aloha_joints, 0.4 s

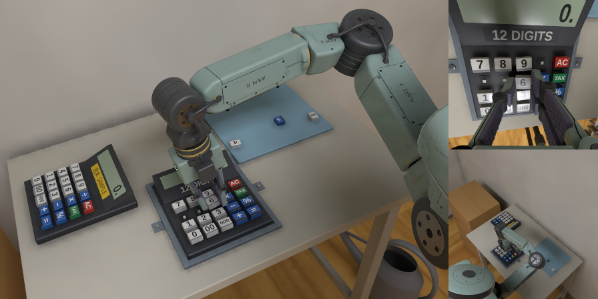R joints 11 111 -85 110 -68 96 96, 535 292 872, 1 -16 -99, 6 -99 16, 24. Torso joints 568. Base. Camera -9 459 1510, 70 -26 -67, -38 -92 -4
[0.193, 1.939, -1.480, 1.928, -1.179, 1.681, 1.679, 0.20, 0.568, 0.000, 0.000, 0.000]

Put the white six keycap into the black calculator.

[0.193, 1.933, -1.491, 1.932, -1.189, 1.673, 1.679, 0.16, 0.568, 0.000, 0.000, 0.000]
